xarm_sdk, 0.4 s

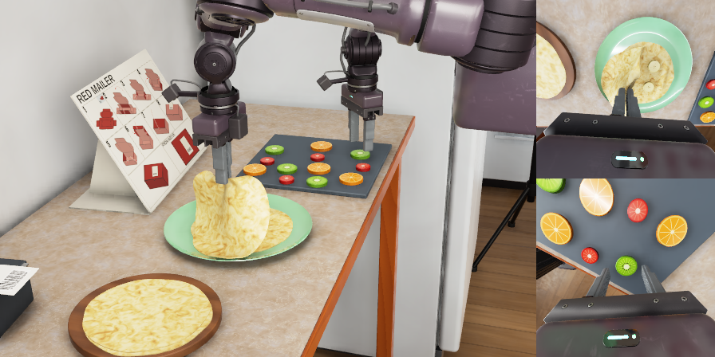R 400 -387 48, 0 0 -100, 69 -73 0, 57. L 521 57 132, 0 0 -100, -3 -100 0, 3. Base. Camera -18 1105 644, 36 -84 -41, -92 -38 -3
right.set_servo_cartesian([400.1, -386.8, 48.4, -179.7, 0.1, 43.3])
right.set_gripper_position(441)
left.set_servo_cartesian([520.8, 57.5, 132.3, -179.8, 0.1, -1.7])
left.set_gripper_position(21)
base.move(0.0, 0.0, 0.0)

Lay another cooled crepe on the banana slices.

right.set_servo_cartesian([400.2, -386.8, 48.2, -179.7, 0.1, 43.3])
left.set_servo_cartesian([518.9, -6.7, 80.6, -180.0, 0.0, -1.7])
left.set_gripper_position(11)
base.move(-0.1, -0.1, 0.0)
